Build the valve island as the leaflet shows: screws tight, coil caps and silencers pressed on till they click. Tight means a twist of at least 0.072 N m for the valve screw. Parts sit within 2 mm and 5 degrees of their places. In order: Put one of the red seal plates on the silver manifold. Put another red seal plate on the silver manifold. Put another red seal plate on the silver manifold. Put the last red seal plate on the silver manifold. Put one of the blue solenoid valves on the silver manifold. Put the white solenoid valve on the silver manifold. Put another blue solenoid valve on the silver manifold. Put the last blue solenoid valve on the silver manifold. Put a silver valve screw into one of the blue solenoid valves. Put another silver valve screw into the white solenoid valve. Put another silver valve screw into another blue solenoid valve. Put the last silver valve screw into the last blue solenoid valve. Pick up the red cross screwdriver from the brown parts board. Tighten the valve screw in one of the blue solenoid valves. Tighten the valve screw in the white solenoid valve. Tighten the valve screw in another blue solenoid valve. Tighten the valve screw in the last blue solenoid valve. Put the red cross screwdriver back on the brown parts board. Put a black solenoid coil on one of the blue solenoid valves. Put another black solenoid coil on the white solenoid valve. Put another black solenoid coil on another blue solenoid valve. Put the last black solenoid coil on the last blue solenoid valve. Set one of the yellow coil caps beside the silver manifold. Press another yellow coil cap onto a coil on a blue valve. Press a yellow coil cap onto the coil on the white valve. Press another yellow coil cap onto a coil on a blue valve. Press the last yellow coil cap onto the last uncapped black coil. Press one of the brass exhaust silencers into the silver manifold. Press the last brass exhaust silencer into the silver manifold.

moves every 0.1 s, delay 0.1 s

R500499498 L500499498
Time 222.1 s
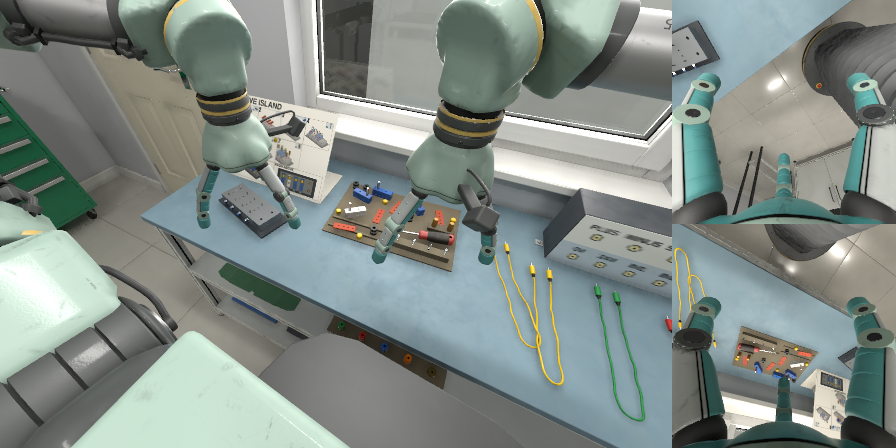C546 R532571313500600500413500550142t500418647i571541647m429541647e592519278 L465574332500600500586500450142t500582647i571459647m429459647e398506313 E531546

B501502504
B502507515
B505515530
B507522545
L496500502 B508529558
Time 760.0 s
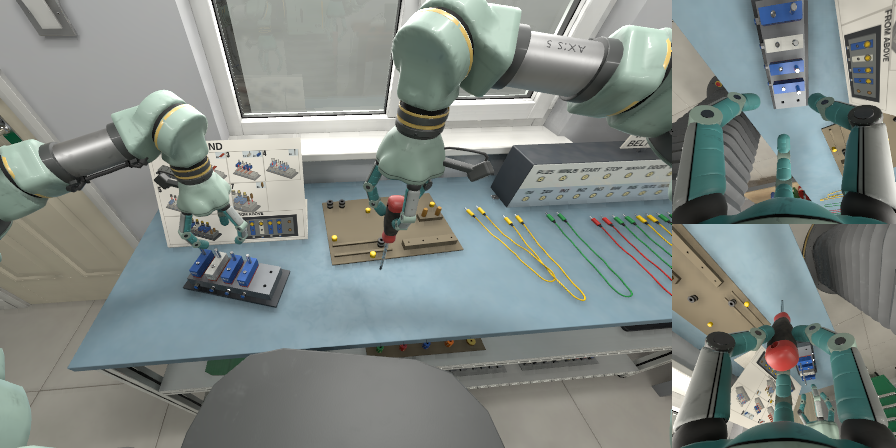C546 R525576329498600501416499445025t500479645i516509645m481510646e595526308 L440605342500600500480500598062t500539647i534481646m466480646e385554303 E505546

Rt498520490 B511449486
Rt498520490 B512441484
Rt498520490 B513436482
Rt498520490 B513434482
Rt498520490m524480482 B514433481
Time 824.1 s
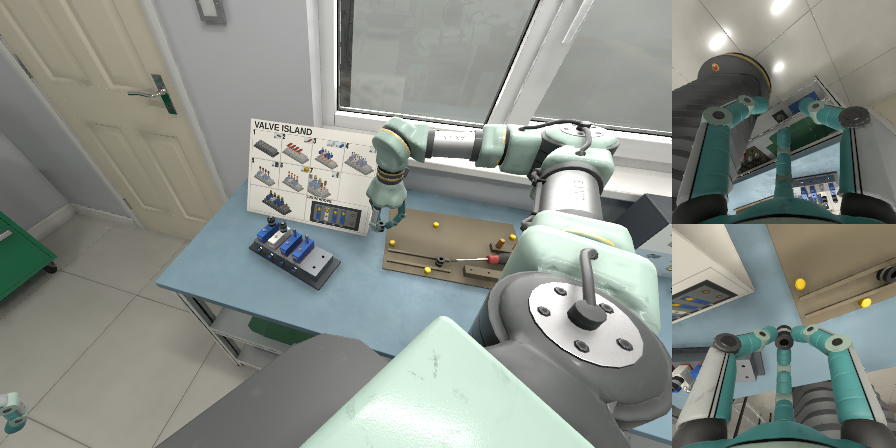C546 R526626371500600500542500409018t500483646i515509646m486508646e590557342 L386609257500600499407500536042t500528646i525486647m475485647e364556191 E462546

R434489498
R434490499
R433491499
R433491500
R435492500
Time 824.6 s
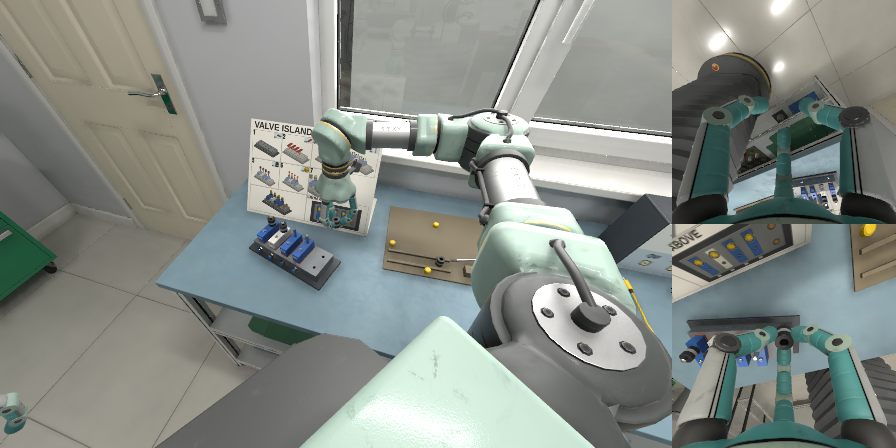C546 R496622371501600500542500409018t500483646i515509646m486508646e564558354 L386609257500600499407500536042t500528646i525486647m475485647e364556191 E462546

R443494500
R455499500
R473507499i496497497
R488513499
R498511499
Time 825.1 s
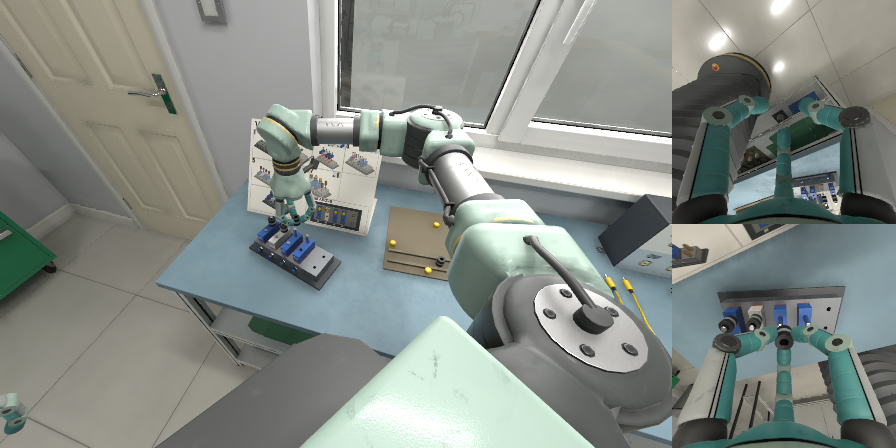C546 R472621371501600500542500409018t500483646i515509646m486508646e541558357 L387609257500600499407500536042t500528646i525486647m475485647e364556191 E462546

hold
hold
hold
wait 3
R502499500
R503499500
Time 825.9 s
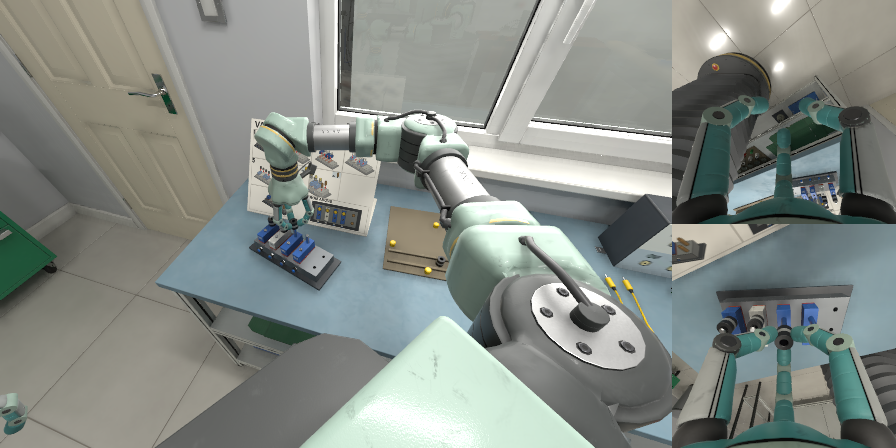C546 R471624371500600500542500409018t500483646i515509646m486508646e540560357 L387609257500600499407500536042t500528646i525486647m475485647e364556191 E462546

hold
hold
hold
R500499499
R500501499502500501500
R500502498504500503500
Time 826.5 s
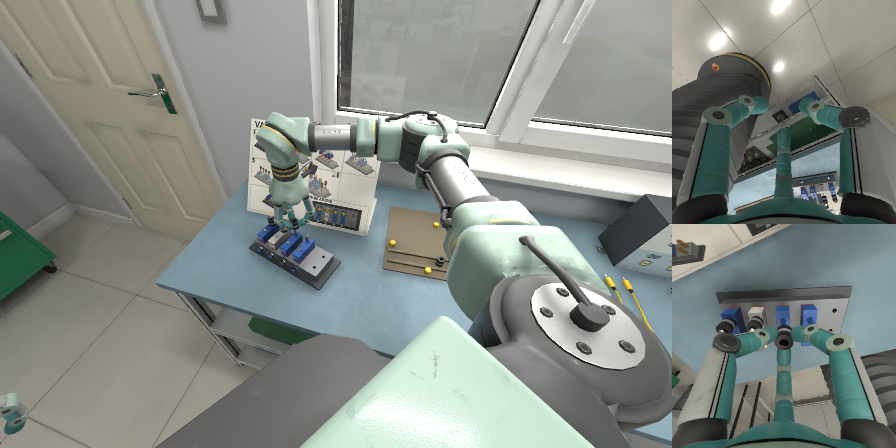C546 R471624371500600500542500409018t500483646i515509646m486508646e541560357 L387609257500600499407500536042t500528646i525486647m475485647e364556191 E462546

hold
R501500499i496497499m506496497
R501501500
R501504500
R501505499
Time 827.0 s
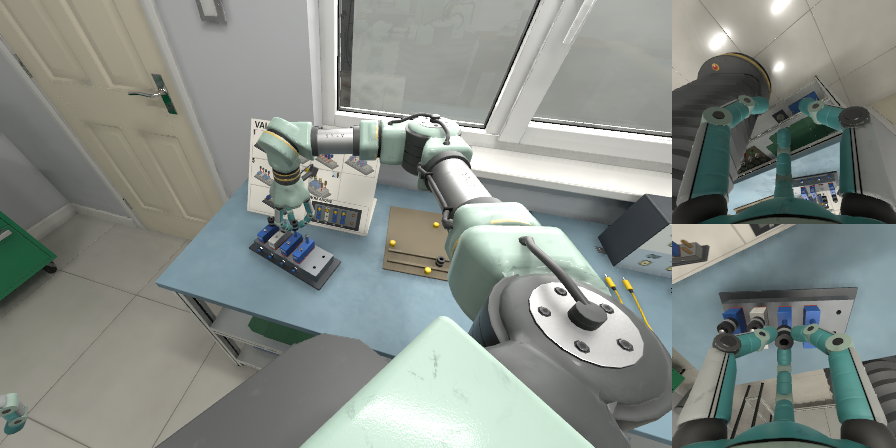C546 R471625371498600504542504409018t500483646i516508646m486508646e542561357 L387609257500600499407500536042t500528646i525486647m475485647e364556191 E462546

R501506499
R501506499
R501506499
R501505499
R501505500
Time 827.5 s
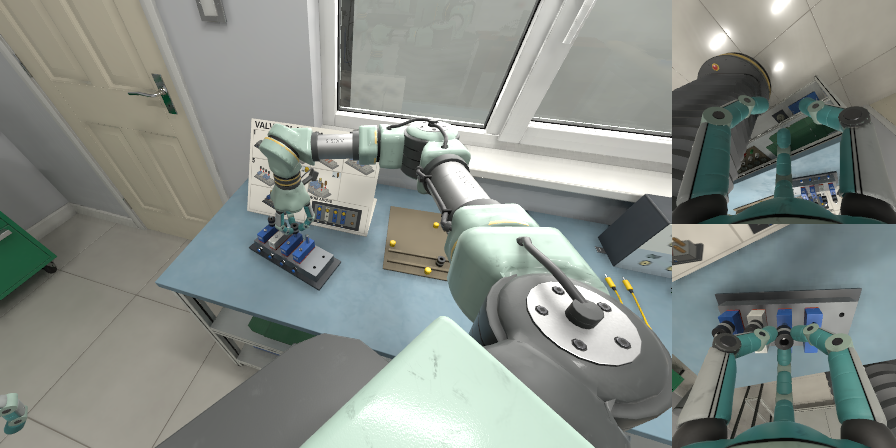C546 R471628371498600504542504409017t500483646i516508647m486508646e542563357 L387609257500600499407500536042t500528646i525486647m475485647e364556191 E462546

R502505500
R502506499
R502506499
R502506499t500506497i495498497
R501506500i494498497m506496497
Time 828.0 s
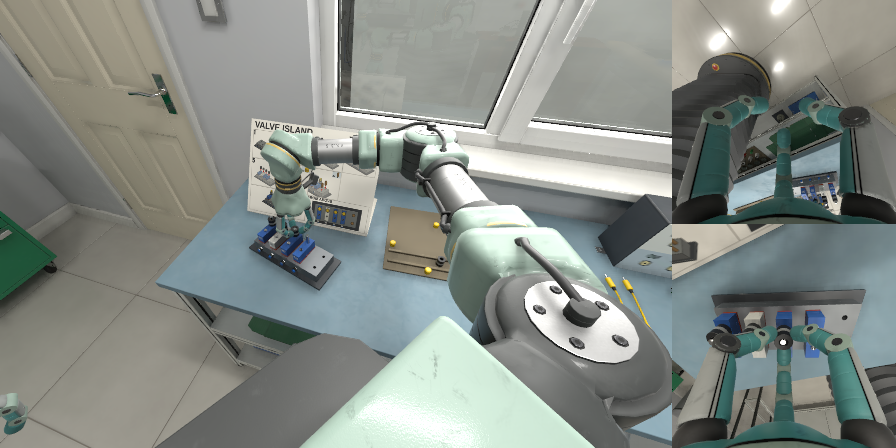C546 R471632371498600504542504409017t500483647i515508646m486508646e542565357 L387609257500600499407500536042t500528646i525486647m475485647e364556191 E462546

R501505500t500507496i494497497m507495496
R501503499t500507497
Rt500504498i497498499m505497498
Rt500505498
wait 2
Rt500503499i498499499m503498499
Rt500499500i499500500m501500500
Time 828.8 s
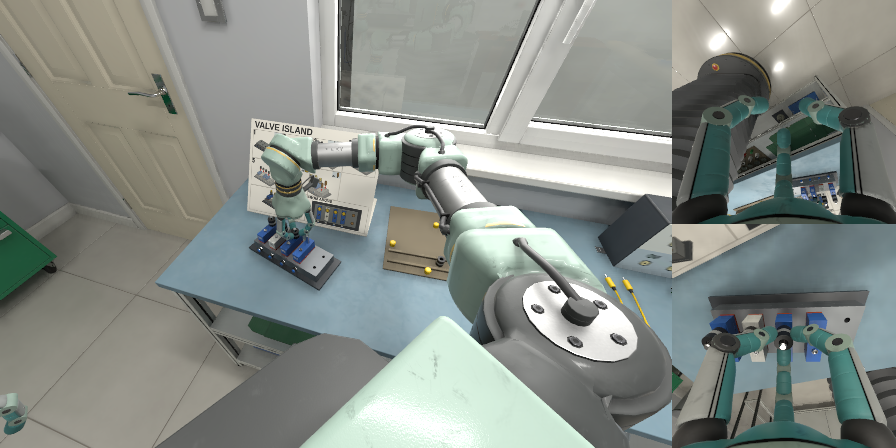C546 R471633371498600504542504409018t500483646i515508646m486508646e542566357 L387609257500600499407500536042t500528646i525486647m475485647e364556191 E462546

Rt500498500i501501500m499501500
Rt500497500i503502500m497501500
R501500500t500497500i504502500m496502500
Rm497502500
Ri502501500m497502500
